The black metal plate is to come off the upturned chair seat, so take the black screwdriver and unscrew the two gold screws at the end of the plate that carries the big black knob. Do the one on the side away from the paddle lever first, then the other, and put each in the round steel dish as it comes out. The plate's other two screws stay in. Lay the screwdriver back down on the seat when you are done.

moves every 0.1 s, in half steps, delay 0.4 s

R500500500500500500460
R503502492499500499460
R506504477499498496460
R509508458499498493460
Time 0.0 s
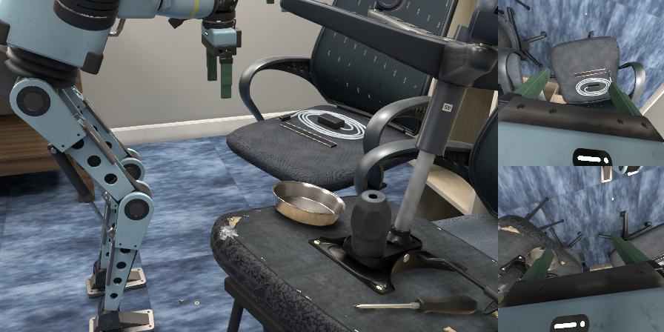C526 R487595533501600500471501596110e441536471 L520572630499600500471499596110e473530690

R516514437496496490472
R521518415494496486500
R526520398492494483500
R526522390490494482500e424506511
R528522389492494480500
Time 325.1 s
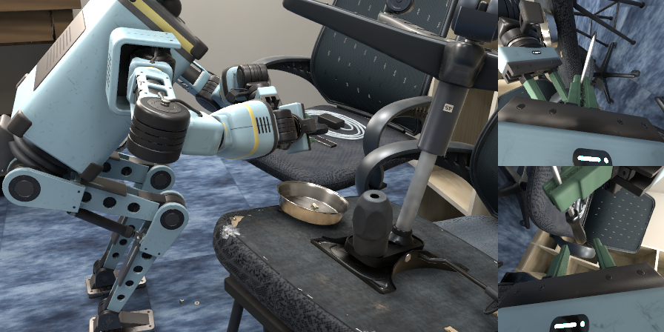C526 R541634572541536584481413546046e463595475 L520641569529550418483587547004e475648677

R493516527
R496512518
R497508511
R497504506
hold
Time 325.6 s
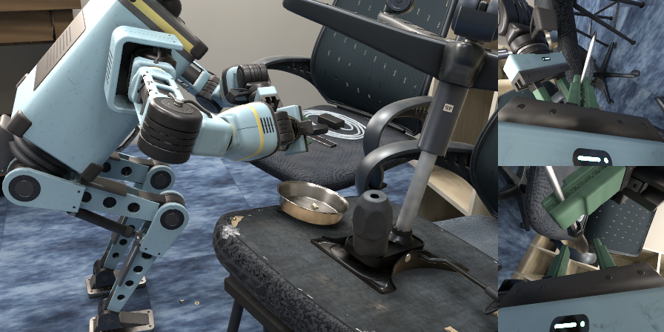C526 R540638578541536584481413546046e470595476 L520641569529550418483587547004e475648677

hold
hold
R500500500500500500460
R500500500500500500460
R500500500500500500460
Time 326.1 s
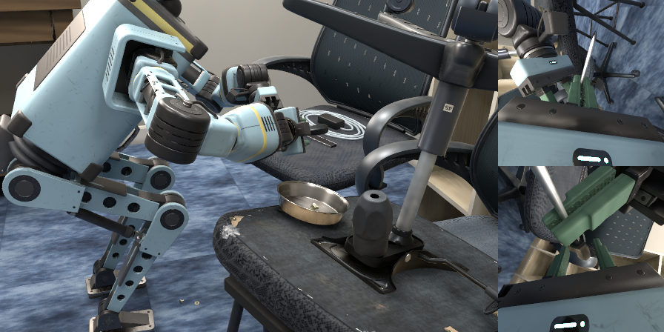C526 R539639581541536584481413546046e471596477 L520641569529550418483587547004e475648677

R500500500500500500468
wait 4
L500500500500500500522
hold
hold
hold
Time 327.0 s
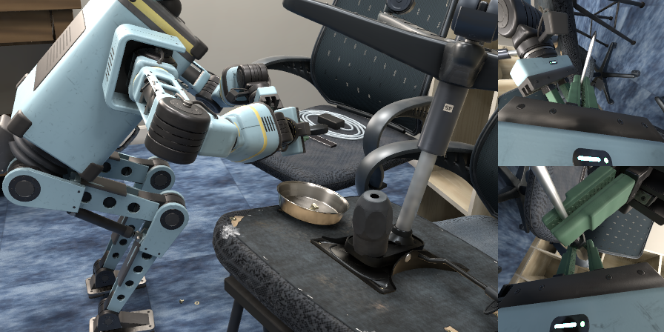C526 R539639581541535584481413546022e471596477 L520641569529550418483587547004e475648677

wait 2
L499496504
L496492510
R501498496 L493486521
R503496492 L487480535
R506490480499502499500 L483472548
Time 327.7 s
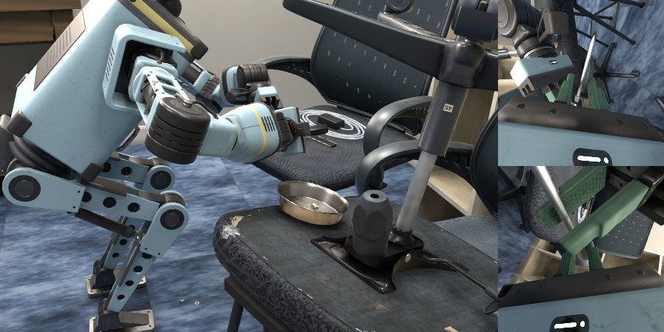C526 R539640581541536584481413546022e471596477 L520641569529550418483587547026e475648677

R510486468 L478466555
R513476448496504496500 L478464555e501490547
R513466431493508490500 L481468549
R512456415490510487500e424496488 L486476539
R507450404490510484500e414502492 L490484527
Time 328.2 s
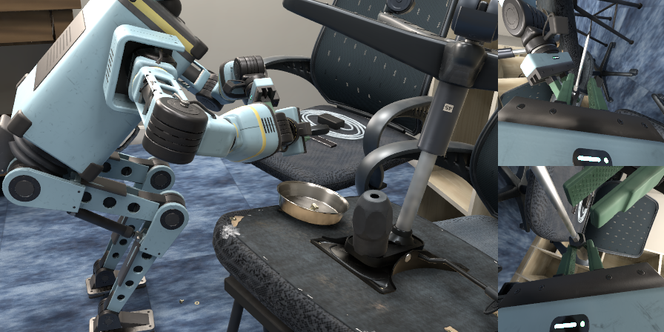C526 R540638578542536583481414547022e468595476 L517636578529550418483587547026e474648685

R502446397489508483500 L494490514
R495446395489508483500
R494446394490508484500
R492446392489506486500 L500502500
R492446392487506484500
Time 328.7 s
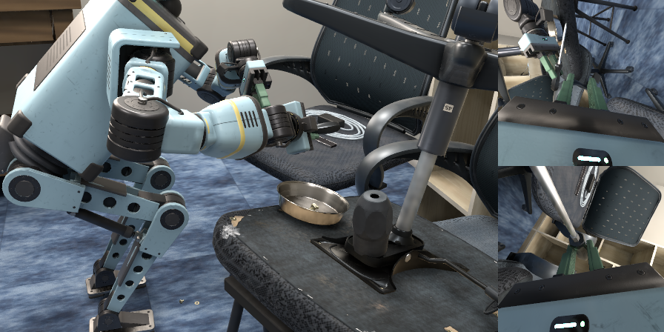C526 R542628556552537577476420555022e447594473 L513629589529550418483587547026e474647693

R492446395487506484500 L500500500
R492446395487506484500 L500500500501500499500
R494446394487506484500
R497452391485508487500
R504464390480510491500
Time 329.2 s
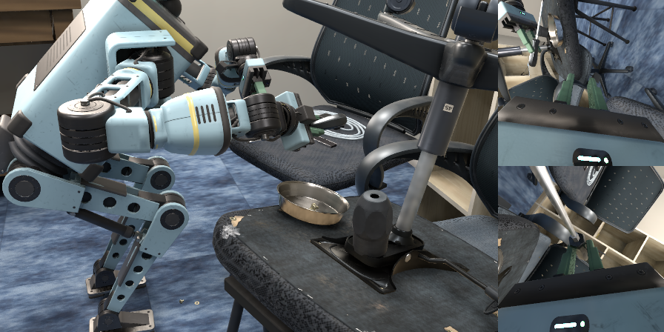C526 R540614529561537570470429564022e431596475 L513629589529550418483587547026e474647693

R511478386475512494500
R519492383470514498500
R527502381466516503500
R531510380460518505500
R531514377459518507500
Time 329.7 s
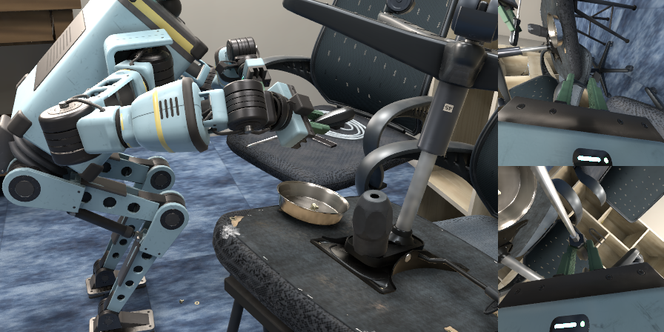C526 R539600496571540558467445577022e426596476 L513629589529550418484587547026e475646693

R531514374459518510500
R534516377459518510500
R534520380459516512500
R534530386460514514500
R535544398460514514500
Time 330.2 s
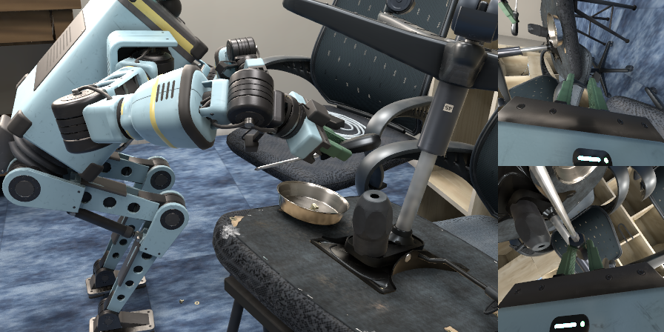C526 R545601467575556534480471593022e434590475 L513629589529550418484587547026e475646693

R538560413462512515500
R542578425464510518500
R544590440469506520500
R544592454473504518500
R544584465476502515500
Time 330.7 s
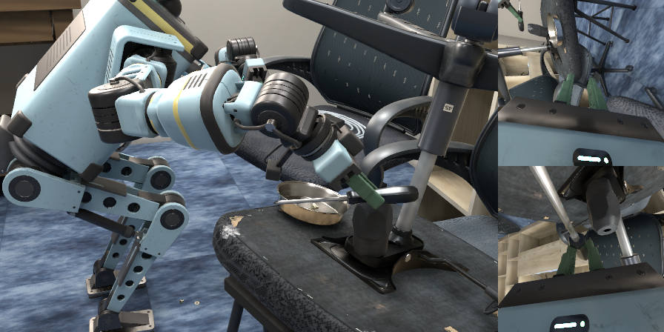C526 R554610433569572497495508600022e453586474 L513629589529550418483587547026e475646693

R543574475479498513500
R538560485483494508500
R535546493489492506500
R528532500494492503500
R521522502496494501500
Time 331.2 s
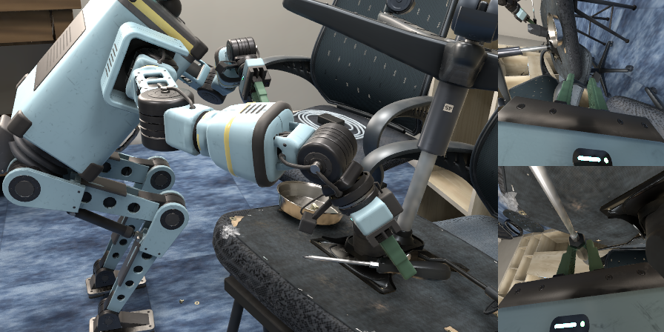C526 R565632419556579476495532595022e473592477 L513629589529550418483587547026e475646693

R510512499
hold
hold
hold
R500502500
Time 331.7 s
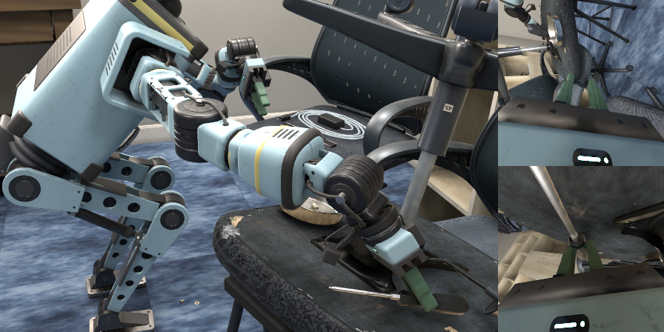C526 R571642417554580474489538592022e482597481 L513629589529550418483587547026e475646693

R500506500
R499510499
R499510499
R497508500
R500500500
hold
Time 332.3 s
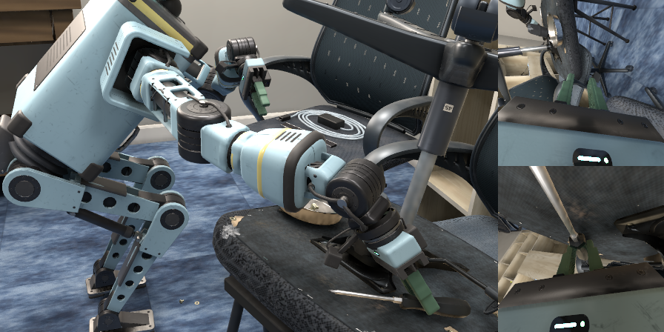C526 R572643417554580473488539592022e482598481 L513629589529550418483587547026e475646693

hold
hold
hold
hold
R500500500500500500515
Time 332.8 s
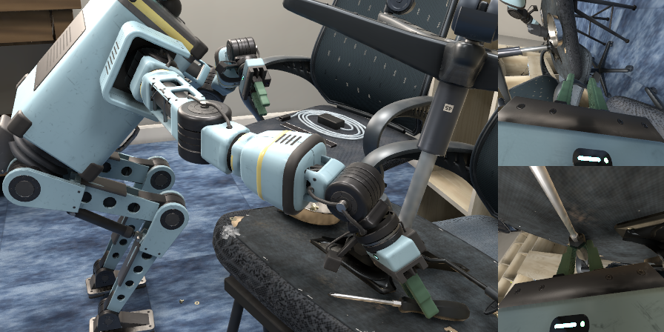C526 R572644417554580473488539592022e483598481 L513629589529550418483587547026e475646693

hold
R500498500
hold
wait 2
R501500501
hold
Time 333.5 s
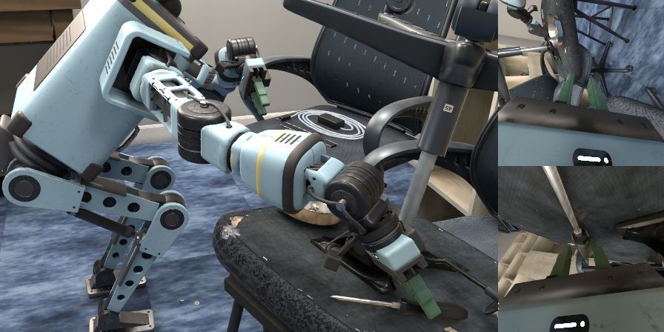C526 R572644417554580473488539592036e482598481 L513629589529550418484587547026e475646693

hold
R497496503
R493490504
R486480503
R480472505
R472462503
R462452501
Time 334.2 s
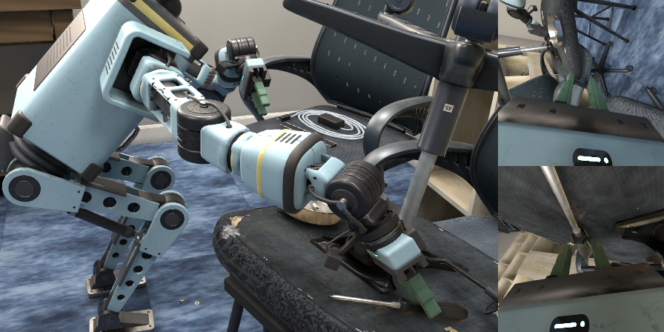C526 R571643418554580473488539592037e481597480 L513629589529550418483587547026e475646693

R449442497501500499500
R438440497504500499500
R429438502507500499500
R424438508510502499500
R416440512513502499500
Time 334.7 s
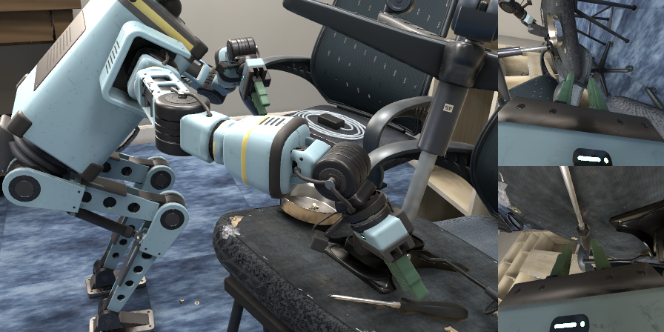C526 R564633418555579473489539591037e468590476 L513629589529550418483587547026e475646693

R412440516514502497500e418478499
R411440518514502497500
R412440519514502497500
R422446518513500499500
R435456514511500497500
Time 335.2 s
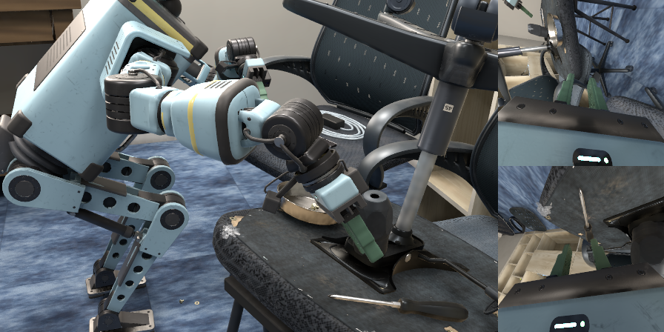C526 R543616420555580478491532594037e447581475 L513629589529550418483587547026e475647693

R453468509509500497500
R470478504506500500500
R486490503
hold
hold
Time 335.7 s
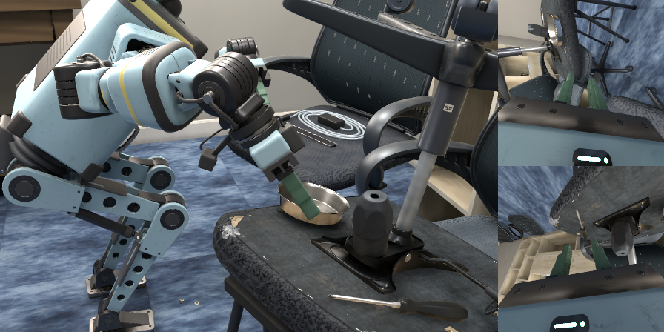C526 R522602424557581486493522597037e430577477 L513629589529550418484587547026e475647693

hold
hold
hold
hold
hold
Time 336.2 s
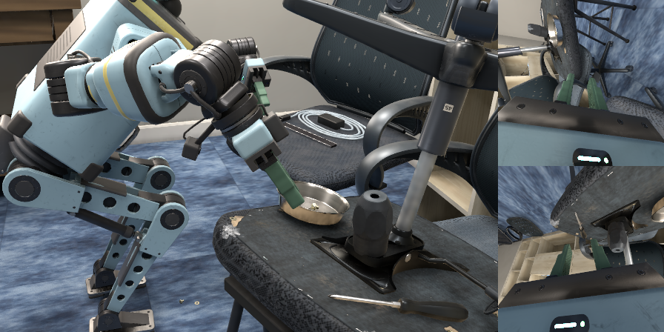C526 R519600425557581488493520598037e429577477 L513629589529550418483587547026e475647693

hold
hold
hold
hold
hold
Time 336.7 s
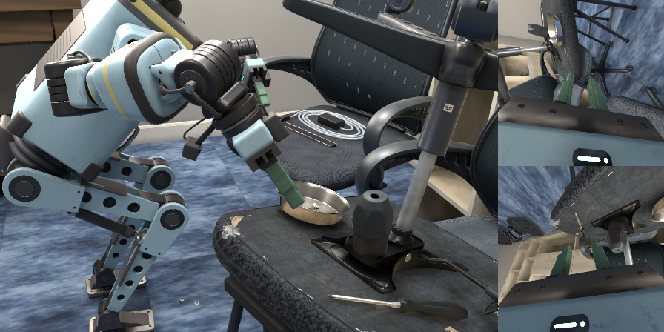C526 R519600425557581488493520598037e430577477 L513629589529550418484587547026e475647693

done
